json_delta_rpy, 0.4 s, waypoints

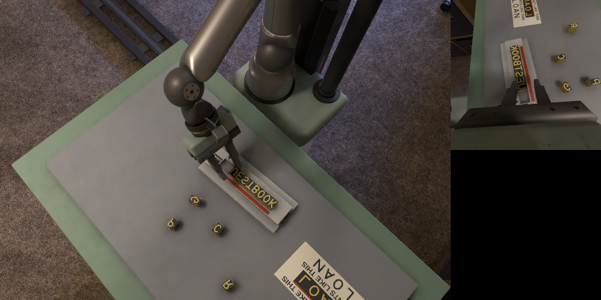R 405 189 933, 3 60 -80, 100 -5 0, 34. Base. Camera 602 386 1747, -25 -27 -93, -73 69 0

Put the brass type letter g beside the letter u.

{"arm": {"position": {"x": 45.0, "y": -5.8, "z": 13.3}, "rotation": {"roll": -1.2, "pitch": 0.2, "yaw": -30.9}}}
